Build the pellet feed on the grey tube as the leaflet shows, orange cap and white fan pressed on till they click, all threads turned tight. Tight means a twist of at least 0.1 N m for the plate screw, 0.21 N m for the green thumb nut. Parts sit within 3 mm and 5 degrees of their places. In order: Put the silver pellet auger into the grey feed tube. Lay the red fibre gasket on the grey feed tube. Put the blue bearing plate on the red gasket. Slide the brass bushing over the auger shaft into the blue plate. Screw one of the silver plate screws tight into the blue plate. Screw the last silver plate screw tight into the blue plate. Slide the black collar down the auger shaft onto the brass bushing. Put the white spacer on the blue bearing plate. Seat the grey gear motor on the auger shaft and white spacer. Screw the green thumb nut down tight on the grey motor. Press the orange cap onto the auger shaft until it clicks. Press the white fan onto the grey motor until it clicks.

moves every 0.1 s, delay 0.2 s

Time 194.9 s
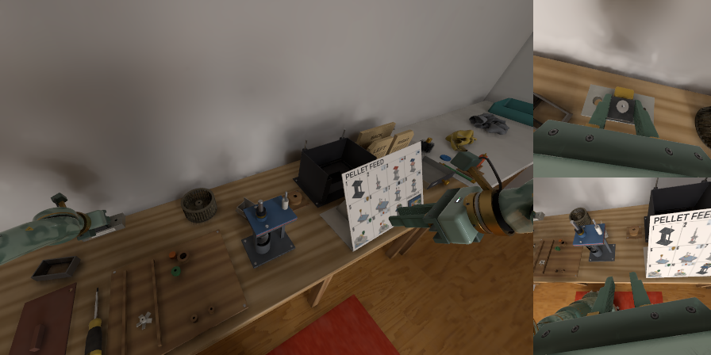C542 R569591317460577550578500563027e638549233 L357643352470575559589501545038e370568257

L545464498
L549472498
L550475498
L553480497
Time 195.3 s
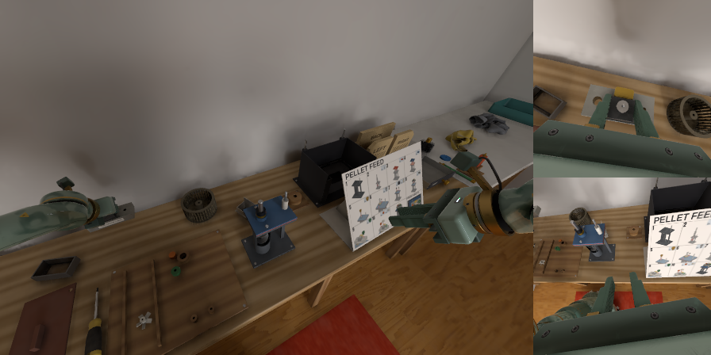C542 R569591317460577550578500563027e638549234 L373628351470575559589501545038e367561255

L554483496
L555486495
L555487494
L555490493
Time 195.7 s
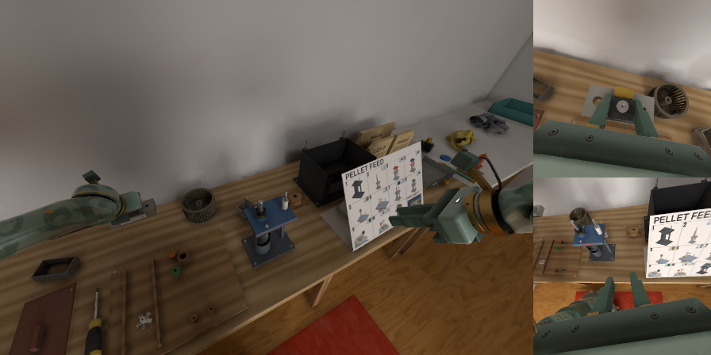C542 R569591317460577550578500563027e638549233 L396622350470575559589501545038e370566259

L555491493
L555491492e531534519
L555490491
L555489491
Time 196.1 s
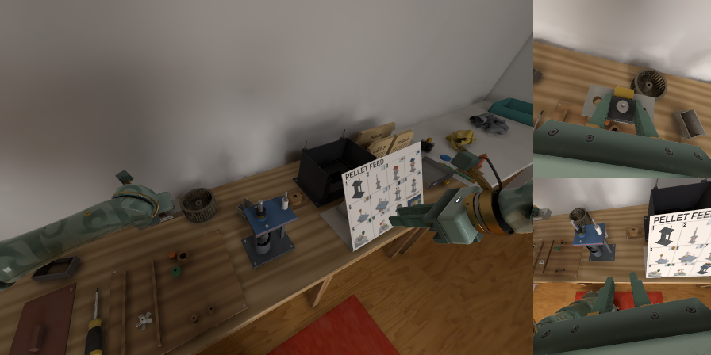C542 R569591317460577550578500563027e638549233 L419620347470575559589501545038e378578266

L555487491502501500500
L554484490
L553482489
L549480491
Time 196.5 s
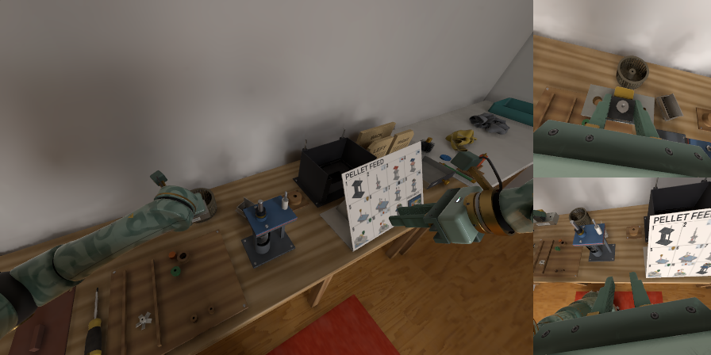C542 R569591317460577550578500563027e638549233 L441617343470575559589501545038e394591274

L544479493
L532483495
L519488496e533513494
L508493498e516506495
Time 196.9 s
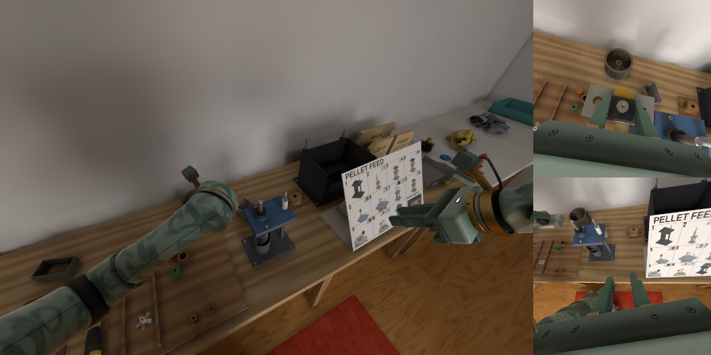C542 R569591317460577550578500563027e638549233 L461610339470575559589500545038e418602278

Le506502498
hold
hold
B500499501
B502495507
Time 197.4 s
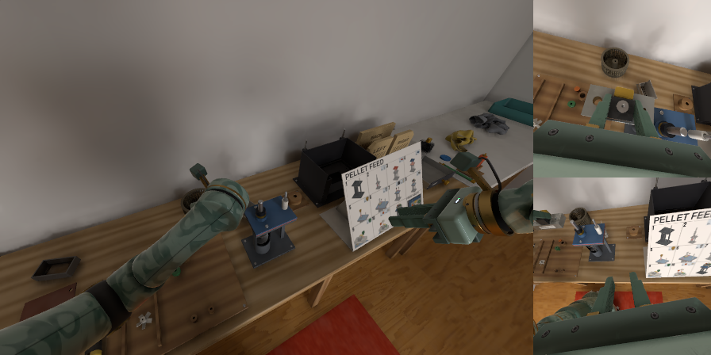C542 R569591317460577550578500563027e638549233 L464609339470575559589500545038e427606277

L501497499501500501500 B504487519
B508477534
B511467547
B514460558
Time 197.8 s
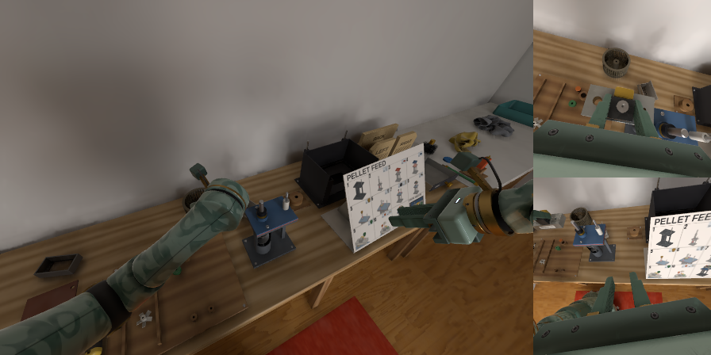C542 R570591317460577550578499563027e639549234 L464609339470574560589500545038e428606277

L501498499 B516454566
B518450572
B519449575
B519450575
